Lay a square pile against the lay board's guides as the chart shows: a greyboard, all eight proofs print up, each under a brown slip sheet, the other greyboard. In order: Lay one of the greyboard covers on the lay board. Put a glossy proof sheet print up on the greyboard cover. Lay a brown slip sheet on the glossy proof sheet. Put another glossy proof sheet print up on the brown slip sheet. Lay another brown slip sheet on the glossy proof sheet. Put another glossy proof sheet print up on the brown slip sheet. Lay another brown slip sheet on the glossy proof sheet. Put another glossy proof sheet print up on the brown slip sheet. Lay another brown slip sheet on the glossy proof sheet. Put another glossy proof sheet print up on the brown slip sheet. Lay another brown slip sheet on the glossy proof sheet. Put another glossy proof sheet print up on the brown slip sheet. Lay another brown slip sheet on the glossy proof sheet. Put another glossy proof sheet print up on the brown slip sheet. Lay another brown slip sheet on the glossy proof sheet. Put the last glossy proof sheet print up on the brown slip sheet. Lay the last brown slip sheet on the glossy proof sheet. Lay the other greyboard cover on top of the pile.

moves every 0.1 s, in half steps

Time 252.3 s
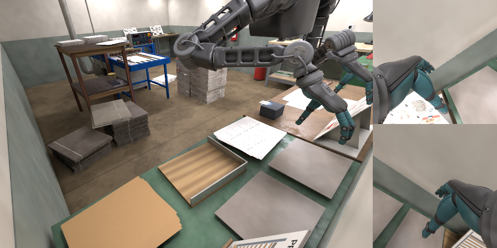C531 R596579367499600500566500425096t515488623i521606624m504606625r487607622e503534435 L661582427500600500435500576096t515512623i521394624m504394625r487393622e667571526

hold
R500496500 L500496500
R500482500e500482500 L500482500e500482500
R500466500e500464500 L500466500e500464500
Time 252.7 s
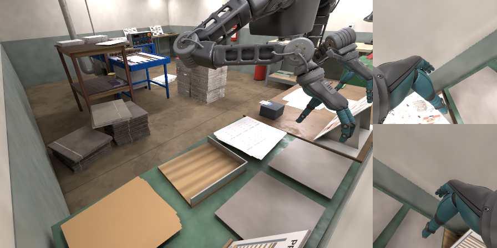C531 R596576367499600500566500425096t515488623i521606624m504606625r487607622e503532434 L661579428500600500435500576096t515512623i521394624m504394625r487393622e667570526

R500454500e500456500 L500452498e500456498
R500450500e500458498 L500450500e498458496
R500450500e500458498 L500452500e498458496
R500456498e500458498 L500456500e500458500
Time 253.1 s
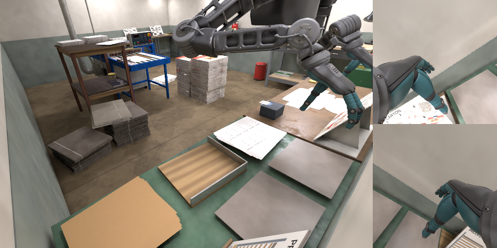C531 R596565367499600500566500425096t515488623i521606624m504606625r487607622e503523434 L661569427500600500435500576096t515512623i521394624m504394625r487393622e667561525

R500460500e500458500 L500458500e500458500
R500460500e500458500 L500460500e500458500
R500464500e500460502 L500466500e502458504
R500476500e500466502 L500476500e502462506
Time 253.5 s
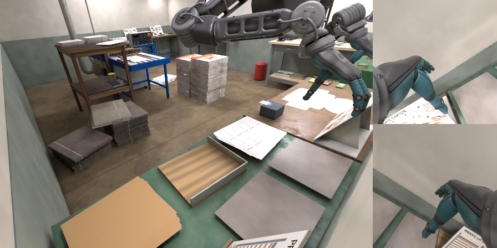C531 R596557367499600500566500425096t515488623i521606624m504606625r487607622e503514434 L661561427500600500435500576096t515512623i521394624m504394625r487393622e667552526

hold
hold
hold
hold
hold
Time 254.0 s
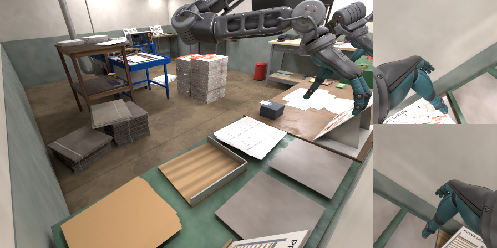C531 R596557367499600500566500425096t515488623i521606624m504606625r487607622e503512435 L661560427500600500435500576096t515512623i521394624m504394625r487393622e667549526

hold
B500500497
B500500494
B500500490
B500500486
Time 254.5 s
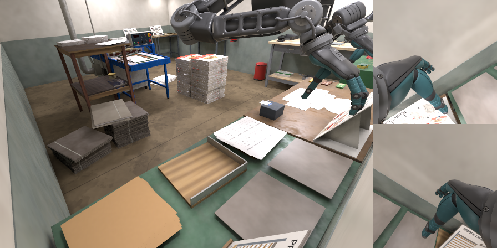C531 R594557368499600500565500424096t515488623i521606624m504606625r487607622e502512436 L660560427500600500436500577096t515512623i521394624m504394625r487393622e668549525

B500500482
B500499479
B500499475
L500500500 B500499471
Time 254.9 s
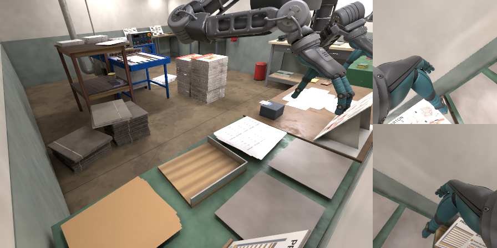C531 R584557369499600500559500419096t515488623i521606624m504606625r487607622e498512446 L655560423500600500442500581096t515512623i521394624m504394625r487393622e671549520

B500499468
B500498465
B500497461
B501497458
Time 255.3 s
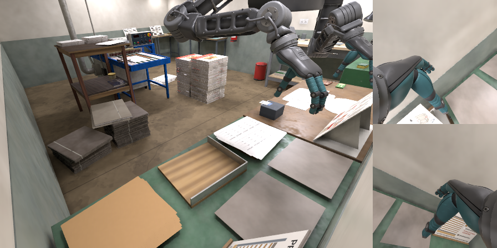C531 R573557372499600500551500414096t515488623i521606624m504606625r487607622e494512455 L648560419500600500450500586096t515512623i521394624m504394625r487393622e672549515

B501496455
B501495452
B502494448
B502493445
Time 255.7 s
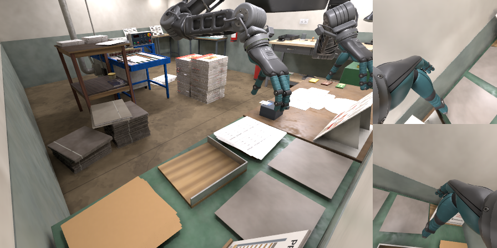C531 R555557377499600500538500408096t515488623i521606624m504606625r487607622e489512471 L636560413500600500463500593096t515512623i521394624m504394625r487393622e674549504

B502492442
B504491440
B505489437
B506488434
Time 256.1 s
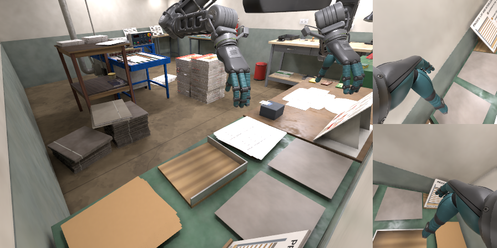C531 R533557386500600500521500402096t515488623i521606624m504606625r487607622e485512490 L620560406500600500480500598096t515512623i521394624m504394625r487393622e673549489

B508487432
B509486430
B510484427
B512484425
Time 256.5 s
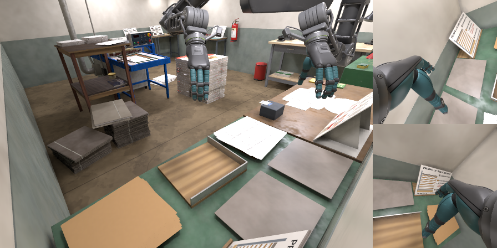C531 R508557399499600500500500400096t515488623i521606624m504606625r487607622e484512511 L597560400500600500501500600096t515512623i521394624m504394625r487393622e667549471

B515484423
B517483421
B519482420
B522483419
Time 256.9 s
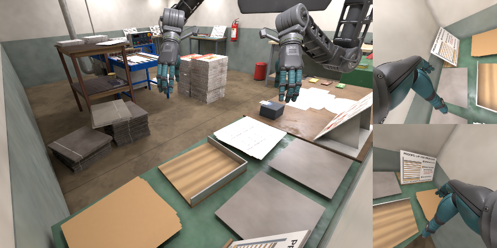C531 R484557416500600500476500403096t515488623i521606624m504606625r487607622e486512530 L571560397500600500525500597096t515512623i521394624m504394625r487393622e655549448

B524484417
B526484415
B528485414
B530487414
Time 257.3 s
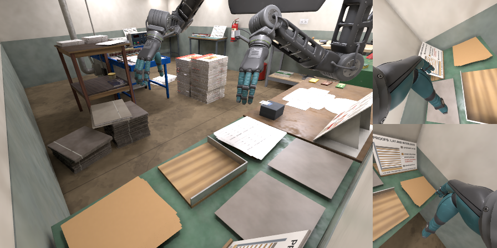C531 R464557437500600500453500412096t515488623i521606624m504606625r487607622e495512547 L543560396500600500548500588096t515512623i521394624m504394625r487393622e638549425

B532488413
B533490412
B535492412
B535494412
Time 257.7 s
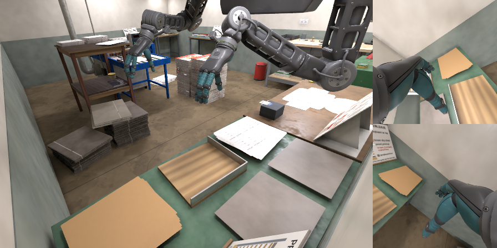C531 R450557459500600500431500427096t515488623i521606624m504606625r487607622e508512557 L515560399500600500569500572096t515512623i521394624m504394625r487393622e614549402

B536497412
B536500411
B536501411
B535503412
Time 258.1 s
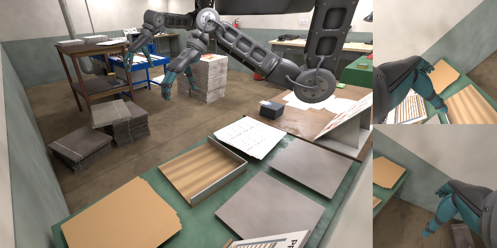C531 R443557481500600500414500448096t515488623i521606624m504606625r487607622e526512560 L491560406500600500586500551096t515512623i521394624m504394625r487393622e587549382

B533507413
B532509413
B531509414
B529511415
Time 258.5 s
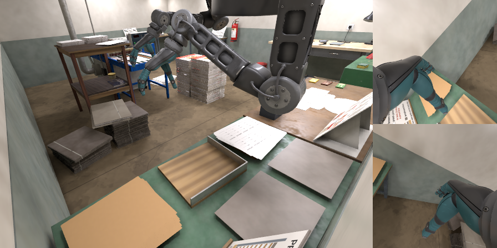C531 R446557501500600500404500472096t515488623i521606624m504606625r487607622e547512555 L472560415500600500596500527096t515512623i521394624m504394625r487393622e559549368

B526513416
B524514417
B522514419
B520514421
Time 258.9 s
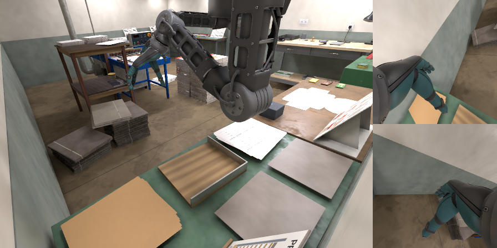C531 R459557517500600500400500500096t515488623i521606624m504606625r487607622e573512540 L460560428500600500600500499096t515512623i521394624m504394625r487393622e527549358

B518515422
B516515424
B513514426
B511513428
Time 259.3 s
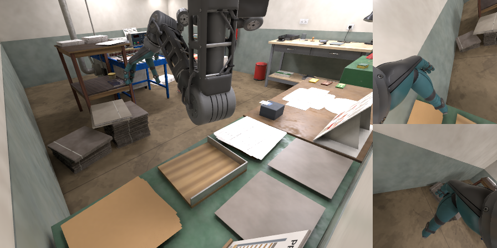C531 R473557526500600500402500520096t515488623i521606624m504606625r487607622e587512528 L456560439500600500598500479096t515512623i521394624m504394625r487393622e511549356

B509512430
B508511433
B506510435
B505510438
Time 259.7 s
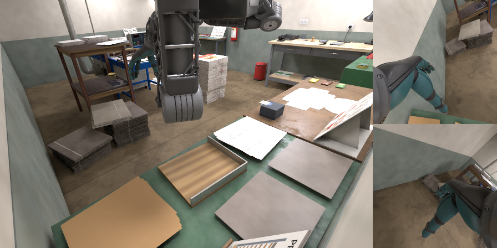C531 R491557533500600501408500540096t515488623i521606624m504606625r487607622e604512511 L457560450500600500591500460096t515512623i521394624m504394625r487393622e494549358

B504509441
B503507444
B502506446
B502505449
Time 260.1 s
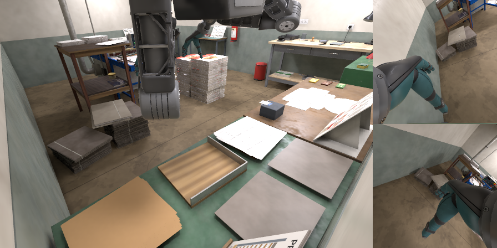C531 R509557535500600500416500555096t515488623i521606624m504606625r487607622e616512494 L462560459500600500583500444096t515512623i521394624m504394625r487393622e482549363

B501504452
B501503456
B501502459
B500502463
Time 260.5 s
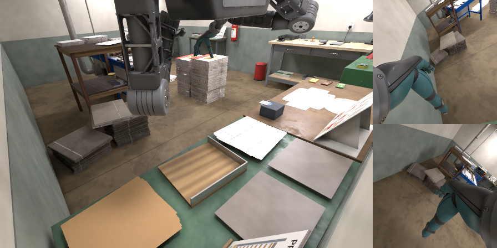C531 R524557535500600500425500566096t515488623i521606624m504606625r487607622e625512480 L467560467500600500575500434096t515512623i521394624m504394625r487393622e475549368

B500502466
B500501469
B500501473
B500500477
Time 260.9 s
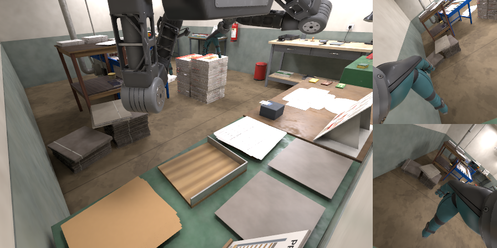C531 R536557534501600500431500573096t515488623i521606624m504606625r487607622e631512470 L473560471500600500568500427096t515512623i521394624m504394625r487393622e470549373

B500500480
B500500484
B500500488
B500500491
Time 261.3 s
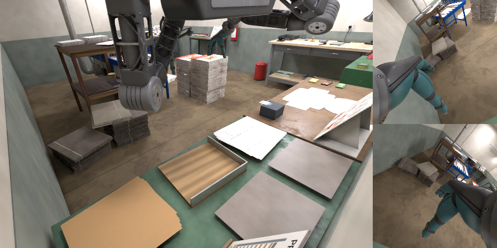C531 R542557533501600500435500576096t515488623i521606624m504606625r487607622e634512465 L476560474500600500564500424096t515512623i521394624m504394625r487393622e468549375

B500500495
hold
hold
E505500
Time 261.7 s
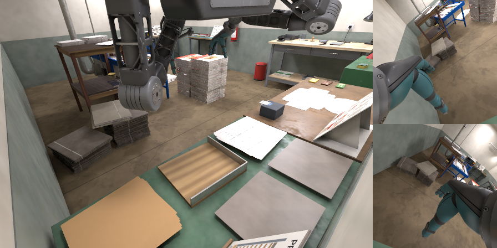C531 R543557533501600500436500576096t515488623i521606624m504606625r487607622e634512464 L476560474500600500564500423096t515512623i521394624m504394625r487393622e468549376

E525501
E557502
E591502
E615503
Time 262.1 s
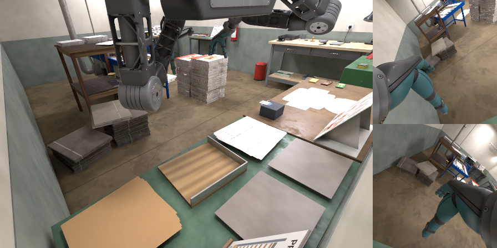C531 R543557533501600500436500576096t515488623i521606624m504606625r487607622e634512464 L476560474500600500564500423096t515512623i521394624m504394625r487393622e468549376

E625503
E617503
E593502
E557501
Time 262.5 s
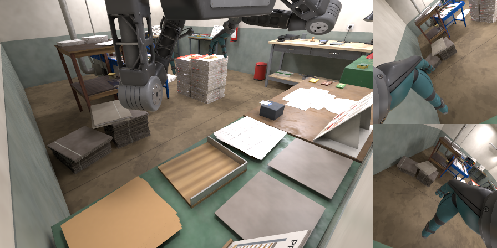C531 R543557533501600500436500576096t515488623i521606624m504606625r487607622e634512464 L476560474500600500564500423096t515512623i521394624m504394625r487393622e468549376

hold
hold
hold
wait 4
Lr500502500
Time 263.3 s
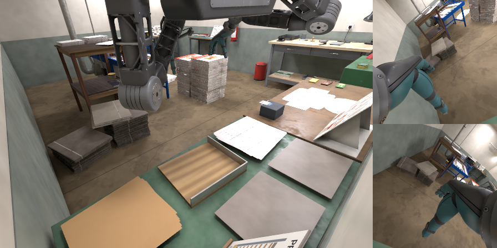C531 R543557533501600500436500576096t515488623i521606624m504606625r487607622e634512464 L476560474500600500564500423096t515512623i521394624m504394625r487393622e468549376

Li501500500m501500500r500520501
Li502500500m502500500r501551487
Li502500500r502561457
Lr502540448
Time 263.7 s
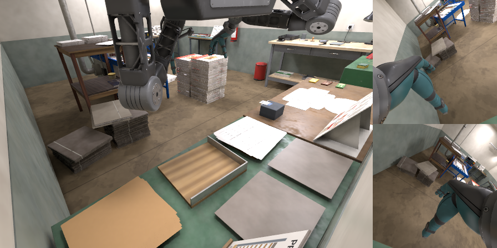C531 R543557533501600500436500576096t515488623i521606624m504606625r487607622e634512464 L476560474500600500564500423096t515512623i523395624m506394625r489456593e468549376

Lr502514464
hold
Lr500500494
hold
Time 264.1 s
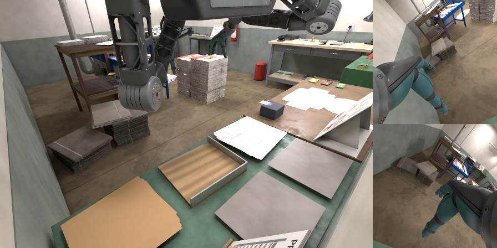C531 R543557533501600500436500576096t515488623i521606624m504606625r487607622e634512464 L476560474500600500564500423096t515512623i523394624m506394625r490460567e468549376

L501506498
L505520494498498499500
L510540485495496496500e518498476
L518560476494494495500e526496462
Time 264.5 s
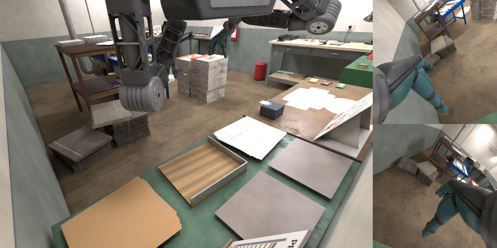C531 R543557533501600500436500576096t515488623i521606624m504606625r487607622e634512464 L478566472502600498565497424096t515512623i523394624m506394625r490460566e470549373

L525578466493492496500e532494451
L534596453491492495500e538490441
L547608437488494493500e542484431
L556614419488494493500e545476423
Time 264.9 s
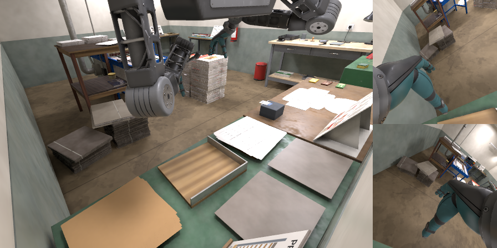C531 R543557533501600500436500576096t515488623i521606624m504606625r487607622e634512464 L488591458507599489569487429096t515512623i523394624m506394625r490460566e480545357

L569616404486496491500e548468420
L580614387486498489500e549462419
L590606375486498489500e548454420
L596594364486500489500e545450423
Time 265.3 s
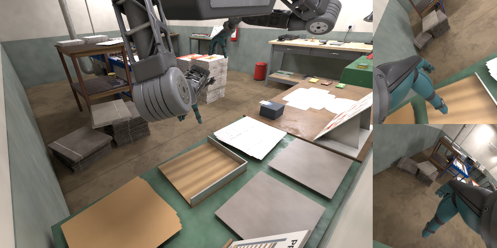C531 R543557533501600500436500576096t515488623i521606624m504606625r487607622e634512464 L506611435515597480568475431096t515512623i523394624m506394625r490460566e488539344

L600578360486502486500e542446431
L599562361486504486500e537446437
L595546369489504485500e532446446
L586530379490504487500e524450455
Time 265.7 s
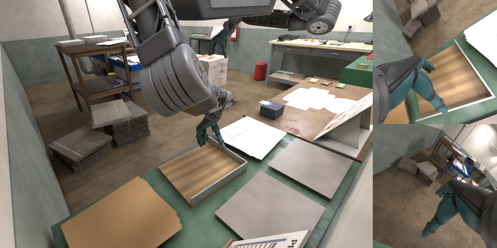C531 R543557533501600500436500576096t515488623i521606624m504606625r487607622e634512464 L528623405524592471563462432096t515512623i523394624m506394625r490460566e496527330

L574518398492504488500e519458464
L556510422493502489500e513468475
L538504448495502493500e508478484
L519502474
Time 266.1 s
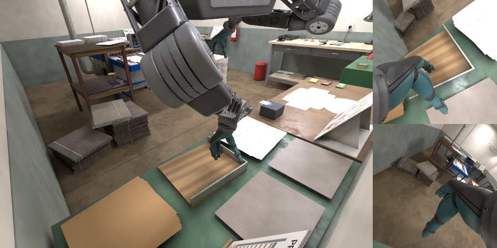C531 R543557533501600500436500576096t515488623i521606624m504606625r487607622e634512464 L539624390529589466559455433096t515512623i523394624m506394625r490460566e500520324

L505500491498500499500
hold
L499500502
hold
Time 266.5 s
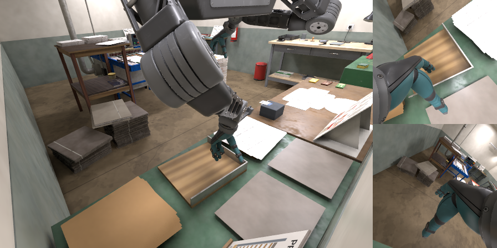C531 R543557533501600500436500576096t515488623i521606624m504606625r487607622e634512464 L539624389530589466559455433096t515512623i523394624m506394625r490460566e500519324

Rm500499500
Ri498500500m500488501r500494501
Ri496500500m500457488r500467498
Ri495500500m502443464r502439474
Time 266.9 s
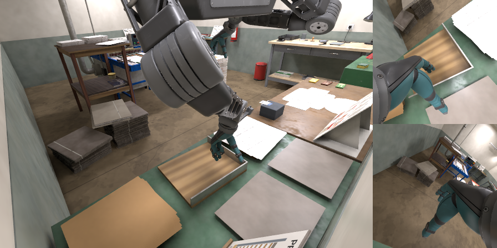C531 R543557533501600500436500576087t515488623i518605624m504574619r487583622e634512464 L539624389530589466559455433096t515512623i523394624m506394625r490460566e500519324

Rm502458455r502446453
Ri498500500m502482467r504473451
Rr501494474
Rm500498493
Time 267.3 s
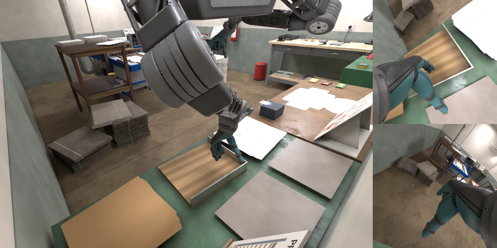C531 R543557533501600500436500576072t515488623i515605624m506544578r490540570e634512464 L539624389530589466559455433096t515512623i523394624m506394625r490460566e500519324

Rr500500496
R500502500
R503510503498502499500
R506526505494504498500e493510502
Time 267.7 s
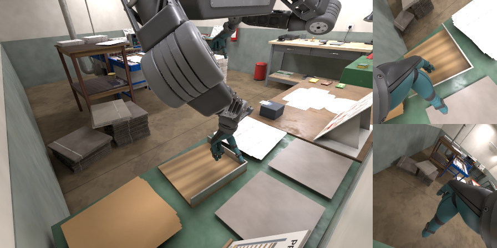C531 R544558533501600499436501577072t515488623i515606624m506543575r490541567e634512464 L539624389530589466559455433096t515512623i523394624m506394625r490460566e500519324

R509544508488506495500e488520505
R514564509485508493500e481526508
R515582507482510490500e477532509
R516598503478510489500e471536513
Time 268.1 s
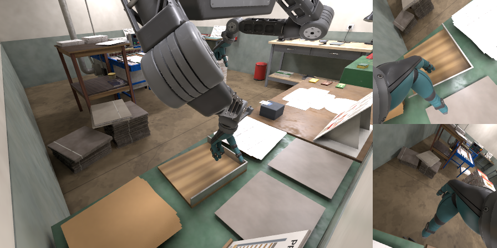C531 R547574534507599487442515580072t515488623i515606624m506543575r490541567e630517465 L539624389530589466559455433096t515512623i523394624m506394625r490460566e500520324

R514610496475510487500e466540516
R511620486470508483500e458542520
R508626478468506482500e452544523
R504626470470504480500
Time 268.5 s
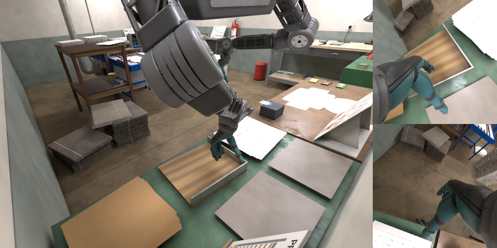C531 R550600530518592464450540577072t515488623i515606624m506543575r490541567e621526469 L539624389530589466559455433096t515512623i523394624m506394625r490460566e500519324

R503620461469502477500
R500612456471498476500
R500602456472496474500
R504590457473494476500e448526532
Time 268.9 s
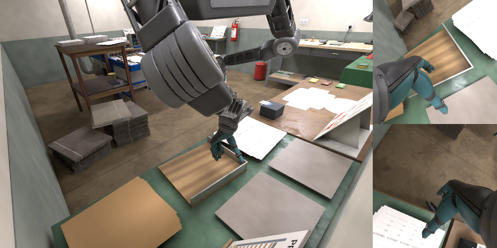C531 R551623520534577446459564565072t515488623i515606624m506543575r490541567e610535475 L539624389530589466559455433096t515512623i523394624m506394625r490460566e500520324

R506574461478492477500e453520531
R510560469482492478500e456516528
R509548474485492480500e460514524
R509536479488494483500e467510522
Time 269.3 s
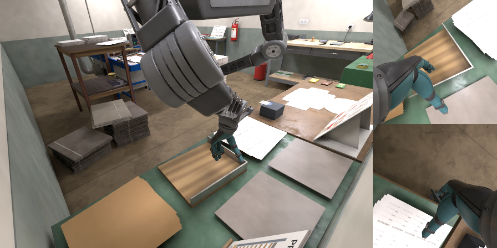C531 R553635513549562439467578553072t515488623i515606624m506543575r490541567e600538482 L539624389530589466559455433096t515512623i523394624m506394625r490460566e500519324

R509526486491494485500e475508518
R506516492496496489500e483506512
R503508497498498493500
hold
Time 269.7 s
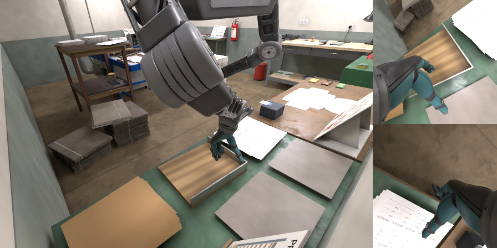C531 R555638511555556438472582549072t515488623i515606624m506543575r490541567e595540484 L539624389530589466559455433096t515512623i523394624m506394625r490460566e500520324

hold
hold
L503502497t500499500i500501500m500501500
L510506488t500488501i500515501m500512500
L523512478500502500500t500489501e490506502
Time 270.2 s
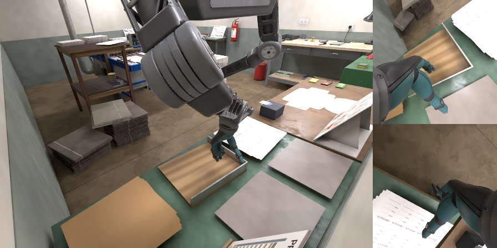C531 R555637511555556438472582549072t515488623i515606624m506543575r490541567e595540484 L540625388530589466559455433095t515509624i523400625m506397625r490460566e500519324

L538524464t500486501i501513500m500512500e486516507
R500500500 L544540453500502500500t500488500i501505500m500512500e497514513
L548556451500502500500t500495500i500505500m500505500e508518522
L546566457500502500500t500495500i500504500m500505500e501534537
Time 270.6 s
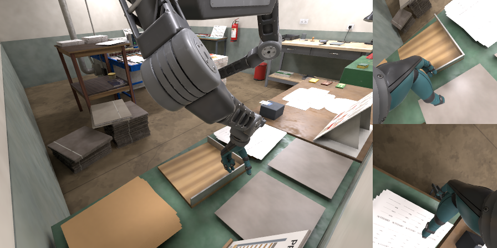C531 R555637511555556438472582549072t515488623i515606624m506543575r490541567e595539484 L549633379529589465558454432065t515493624i524413625m506413625r490460566e499523327

L526568475500502500500t500496500i500502500m500501500e497540542
L509562489t500488499i500504500m500505499r500500498e501532540
L503548497t500498500i500502500m500502500r501500500
L503532500t500503500i499500500r500500501
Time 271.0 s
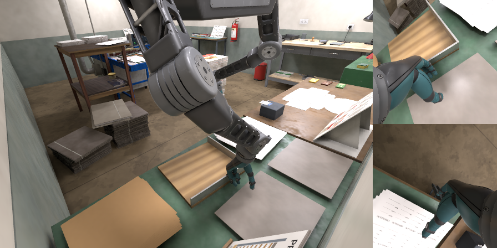C531 R555637511555556438472582549072t515488623i515606624m506543575r490541567e595540484 L553646375529589465557454432054t515485624i524417625m506416625r490460565e499530335

L500518500i500498500
Li500499500
Lt500501500
L500500500
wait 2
